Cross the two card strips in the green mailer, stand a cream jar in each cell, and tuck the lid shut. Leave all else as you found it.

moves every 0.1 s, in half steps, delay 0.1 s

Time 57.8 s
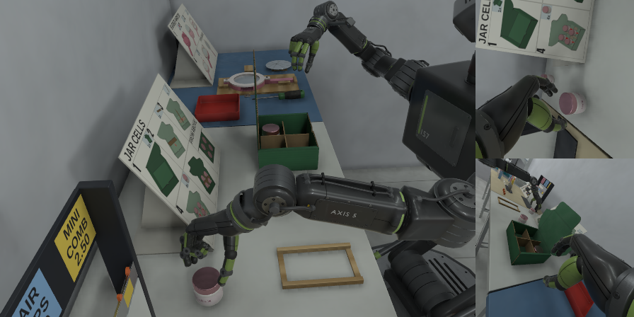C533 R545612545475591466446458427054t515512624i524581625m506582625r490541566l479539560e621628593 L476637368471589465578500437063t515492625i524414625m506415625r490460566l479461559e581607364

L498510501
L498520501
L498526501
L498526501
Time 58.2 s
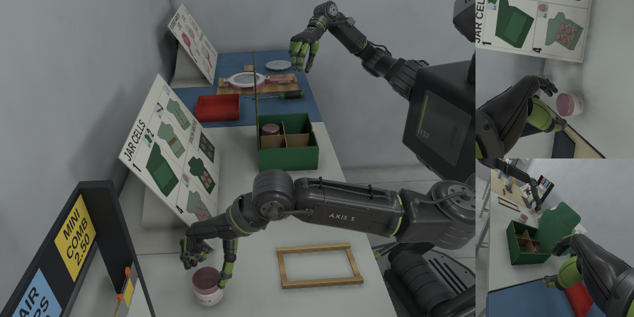C533 R545612545475591466446458427054t515512624i524581625m506582625r490541566l479539560e621628593 L476640368472589465578500437063t515492625i524414625m506415625r490460566l479461559e580609365

L500524500
L502516499
hold
hold
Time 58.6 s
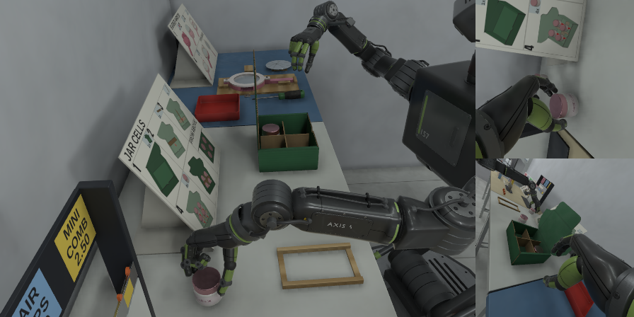C533 R545612545475591466446458427054t515512624i524581625m506582625r490541566l479539560e621628593 L475645368472589465578500437063t515492625i524414625m506415625r490460566l479461559e580612364

L502498499
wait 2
Lt500496500i500505500m500505500
hold
Lt500496500i500505500m500505500
Lt500496500i500505500m500505500
Lt500496500i500505500m500505500
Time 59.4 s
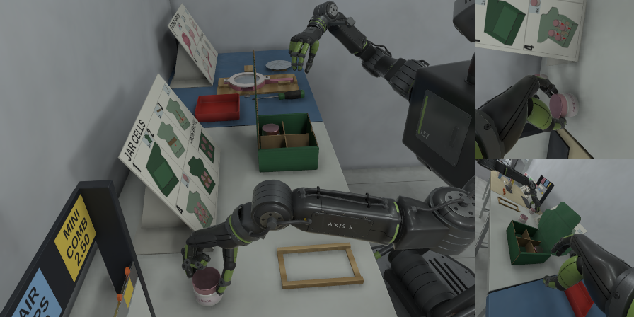C533 R545612545475591466446458427054t515512624i524581625m506582625r490541566l479539560e621628593 L475645368471589465578500437054t515488625i524419625m506420625r490460566l479461559e580612364

Lt500501500i500505500m500505500
Lt500501500i500501500m500501500
Lt500495500i500501500m500501500r500500499
Lt501488499i500502500m500502499r500500497l500499498
Lt501486498i499504499m500505498l501500497
